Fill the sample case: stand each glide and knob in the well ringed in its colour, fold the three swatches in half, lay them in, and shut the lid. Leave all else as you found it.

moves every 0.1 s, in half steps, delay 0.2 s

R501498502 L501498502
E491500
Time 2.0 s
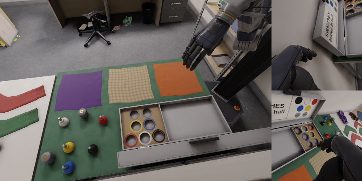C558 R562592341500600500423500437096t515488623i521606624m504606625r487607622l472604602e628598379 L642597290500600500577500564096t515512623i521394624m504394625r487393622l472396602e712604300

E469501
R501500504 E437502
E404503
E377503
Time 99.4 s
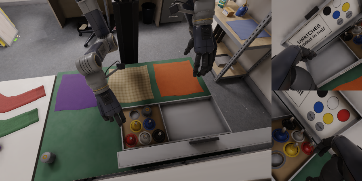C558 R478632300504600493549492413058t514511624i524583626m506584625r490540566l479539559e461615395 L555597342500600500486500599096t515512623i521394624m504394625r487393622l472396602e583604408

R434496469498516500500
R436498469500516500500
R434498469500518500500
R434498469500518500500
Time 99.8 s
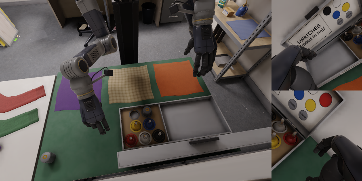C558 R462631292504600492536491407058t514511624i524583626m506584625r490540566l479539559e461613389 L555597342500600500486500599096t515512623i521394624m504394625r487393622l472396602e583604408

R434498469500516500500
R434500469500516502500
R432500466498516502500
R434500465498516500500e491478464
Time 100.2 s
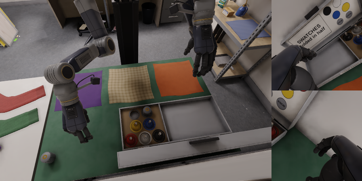C558 R449631285503600492525492404058t514511624i524583626m506584625r490540566l479539559e459610384 L555597342500600500486500599096t515512623i521394624m504394625r487393622l472396602e583604408

R432502464500516500500
R434500467500516500500
R434502467498516502500
R436502467498516502500
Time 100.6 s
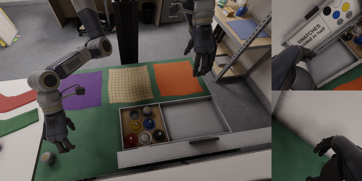C558 R435632277502600492514492401058t514511624i524583626m506584625r490540566l479539559e456606376 L555597342500600500486500599096t515512623i521394624m504394625r487393622l472396602e583604408

R438504469500516500500
R440504469500516500500
R442506470498514502500
R443508472498512502500
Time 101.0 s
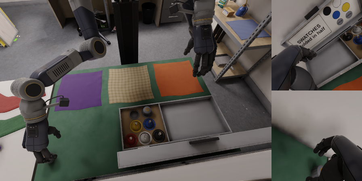C558 R421633270501600492502492400058t514511624i524583626m506584625r490540566l479539559e451601369 L555597342500600500486500599096t515512623i521394624m504394625r487393622l472396602e583604408

R452518479500508500500
R462526485
R471524490
R481518493
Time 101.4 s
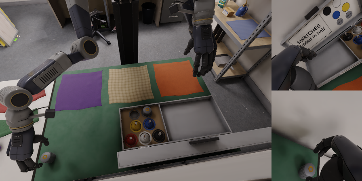C558 R410637264500600492494492400058t514511624i524583626m506584625r490540566l479539559e444596363 L555597342500600500486500599096t515512623i521394624m504394625r487393622l472396602e583604408

R492508497
R498502502
hold
hold
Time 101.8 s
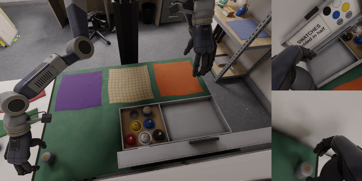C558 R406640262500600492494492400058t514511624i524583626m506584625r490540566l479539559e440595361 L555597342500600500486500599096t515512623i521394624m504394625r487393622l472396602e583604408

R500506502
R500518502
R500528502
R500532502498500502500
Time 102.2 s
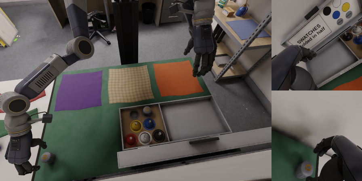C558 R406642262500600492494492401058t514511624i524583626m506584625r490540566l479539559e440595362 L555597342500600500486500599096t515512623i521394624m504394625r487393622l472396602e583604408

R502532502
R502528502
R500520502
R500514502
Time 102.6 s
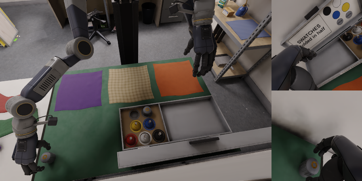C558 R406648262499600491494491401058t514511624i524583626m506584625r490540566l479539559e439596362 L555597342500600500486500599096t515512623i521394624m504394625r487393622l472396602e583604408

hold
hold
hold
hold
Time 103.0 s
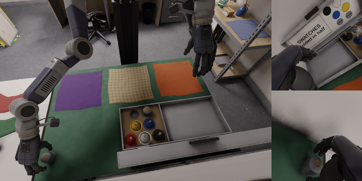C558 R406651262499600491494491401058t514511624i524583626m506584625r490540566l479539559e438596363 L555597342500600500486500599096t515512623i521394624m504394625r487393622l472396602e583604408

Rt501506500i500496500m500496500
Ri500495500m500495500
Rt500506500i500495500m500495500
Rt500504500i500495500m500495500
Rt500504500i500494500m500495500
Rt500504500i500494500m500495500
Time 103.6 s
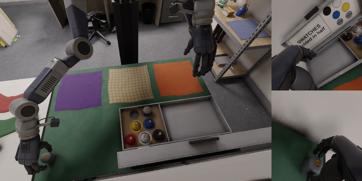C558 R406651262499600491494491401046t515517625i524578626m506578625r490540566l479539559e438596363 L555597342500600500486500599096t515512623i521394624m504394625r487393622l472396602e583604408

Rt500504500i500494500m500495500
Rt500504500i500494500m500495500
Rt500500499i500499500m500495500
Rm500495500
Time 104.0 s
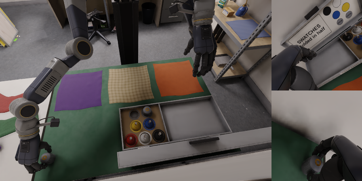C558 R406651262499600491494491401036t515520625i524571626m506572625r490540566l479539559e438596363 L555597342500600500486500599096t515512623i521394624m504394625r487393622l472396602e583604408

Rt500505499i499496499m500499499
Rt501511499i499494499m500498499r500500498l500500499
Rt501512499r500500497l500500497
Rt501510499r500500497
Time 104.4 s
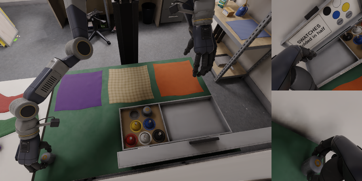C558 R406651262499600491494491401036t515519624i524570626m506569626r490540566l479539559e438596363 L555597342500600500486500599096t515512623i521394624m504394625r487393622l472396602e583604408

Ri499494499m500497499r500500497l501500498
Rr500500497l501501498
Rr500500497l501501498
R500496502t500510498r500500497l500500498
R499482504i499493498r500500497l500500498
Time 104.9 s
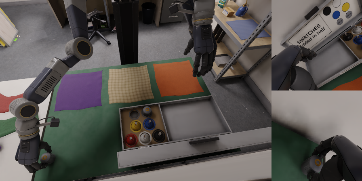C558 R406651262499600491494491401034t515521625i524570626m506570625r490540561l479540555e438596363 L555597342500600500486500599096t515512623i521394624m504394625r487393622l472396602e583604408

R499464504m500496498l500500498
R503454508500496498500r500501498l500501498e513492494
R508452513500494498500t501511498m500496499
R523458523500490500500
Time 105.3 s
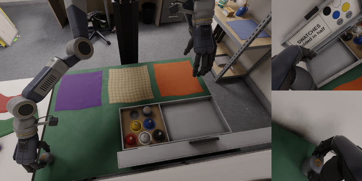C558 R406648262499600491494491401034t514521624i524570625m506569625r490540558l479540553e439596363 L555597342500600500486500599096t515512623i521394624m504394625r487393622l472396602e583604408

R537466536500488500500t502512498r499501499l500501499
R550472543500486500500t502513498i499493499
R558476546502486500500r500501499
R558484546502486500500r500502499
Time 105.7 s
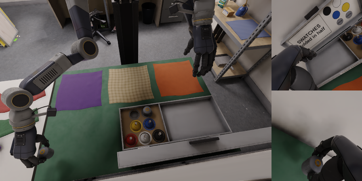C558 R412638268500600491502490400034t515521624i524569625m506569625r490541557l478542551e446600367 L555597342500600500486500599096t515512623i521394624m504394625r487393622l472396602e584604408

R555492542500484500500
R553496540500484498500
R553498538502484498500
R553498538502484500500
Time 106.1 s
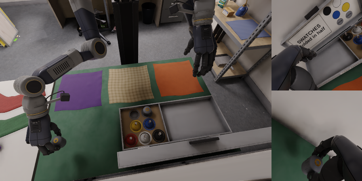C558 R425635277501600491514491401033t515521625i524570626m506569625r490543556l478542551e452606375 L555597342500600500486500599096t515512623i521394624m504394625r487393622l472396602e584604408

R553496540500484500500
R553496540500484500500e516516530
R553498538500484498500e516512529
R554498536500484498500
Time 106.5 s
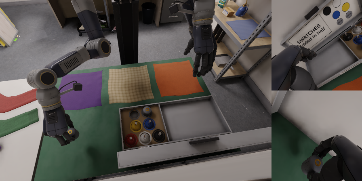C558 R435635284502600491524491403033t515521625i524570626m506569625r490543556l478542551e454610380 L555597342500600500486500599096t515512623i521394624m504394625r487393622l472396602e583604408

R556498536500482500500
R556498536500482500500
R556498536500484500500
R556498534502484500500
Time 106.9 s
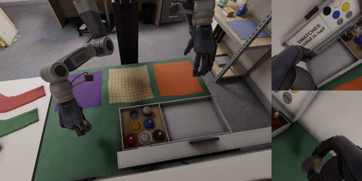C558 R449635293503600491537491408033t515521625i524570626m506569625r490543556l478542551e457614389 L555597342500600500486500599096t515512623i521394624m504394625r487393622l472396602e583604408

R558498530502484498500
R559500528500484498500
R559500528500484500500
R559498528500484500500
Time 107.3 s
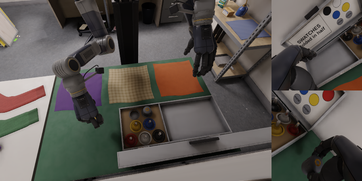C558 R460634299504600492547491412033t515521625i524570626m506569625r490543556l478542551e457616393 L555597342500600500486500599096t515512623i521394624m504394625r487393622l472396602e583604408

R561498527500484500500
R563500525500484500500
R565502525500484498500t500512497e512500512
R565504523500484498500
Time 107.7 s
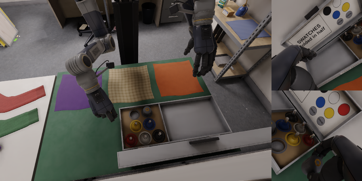C558 R473634305505600493557491418033t515521625i524570626m506569625r490543556l478542551e458617398 L555597342500600500486500599096t515512623i521394624m504394625r487393622l472396602e583604408

R562504521500486500500
R554506518500486500500
R547510513500488498500
R535522509
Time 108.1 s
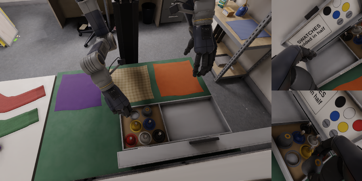C558 R487635309506600493566491425033t514521624i524570626m506569625r490543556l478542551e460617400 L555597342500600500486500599096t515512623i521394624m504394625r487393622l472396602e583604408

R523534505500498500500
R516534504
R510524503
R504512503
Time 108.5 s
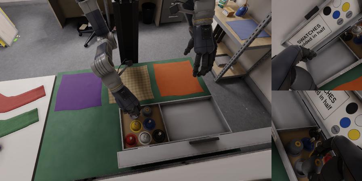C558 R496641311506600494570492429033t514521624i524570626m506569625r490543556l478542551e459618402 L555597342500600500486500599096t515512623i521394624m504394625r487393622l472396602e583604408

hold
R498500502
hold
hold
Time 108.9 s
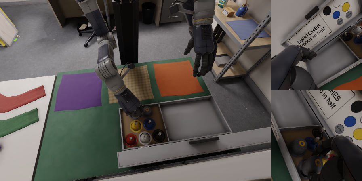C558 R497644311506600494570491429033t514521624i524570626m506569625r490543556l478542551e459618403 L555597342500600500486500599096t515512623i521394624m504394625r487393622l472396602e583604408

hold
R498500502
R498504502t502512498
R498508502
R498510502
R498510502
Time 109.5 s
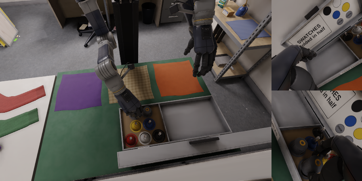C558 R497645311506600494570491429033t515521624i524570626m506569625r490543556l478542551e459618403 L555597342500600500486500599096t515512623i521394624m504394625r487393622l472396602e583604408

R498510502
R498508502
R498510502
R500510502
